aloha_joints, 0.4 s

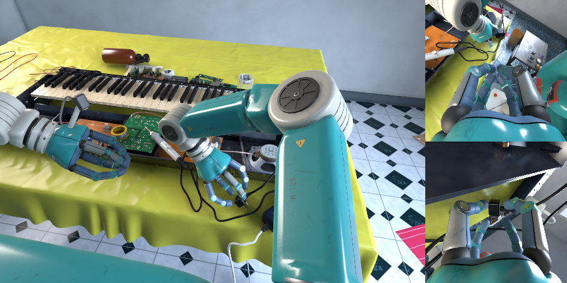R joints 117 30 -110 89 -68 101 24, 442 -183 42, -18 -65 -74, -62 -52 60, 40, tips 0 -27 123, 26 0 123, 0 26 123, -27 0 123. L joints 58 46 -23 137 -97 68 -15, 361 38 178, 15 -85 -50, -34 -52 79, 8, tips 0 11 123, 10 0 123, 0 -10 123, -10 0 123. Torso joints 250. Camera 36 -194 559, 74 13 -66, 18 -98 2
[1.016, 0.796, -0.401, 2.393, -1.688, 1.190, -0.263, 0.06, 0.000, 0.011, 0.123, 0.010, 0.000, 0.123, 0.000, -0.010, 0.123, -0.010, 0.000, 0.123, 2.040, 0.526, -1.918, 1.556, -1.182, 1.770, 0.412, 0.32, 0.000, -0.027, 0.123, 0.026, 0.000, 0.123, 0.000, 0.026, 0.123, -0.027, 0.000, 0.123, 0.250]

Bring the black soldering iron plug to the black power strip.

[1.017, 0.796, -0.401, 2.393, -1.688, 1.191, -0.263, 0.06, 0.000, 0.011, 0.123, 0.010, 0.000, 0.123, 0.000, -0.011, 0.123, -0.010, 0.000, 0.123, 2.035, 0.498, -1.977, 1.479, -1.107, 1.770, 0.327, 0.32, 0.000, -0.027, 0.123, 0.027, 0.000, 0.123, 0.000, 0.027, 0.123, -0.027, 0.000, 0.123, 0.250]
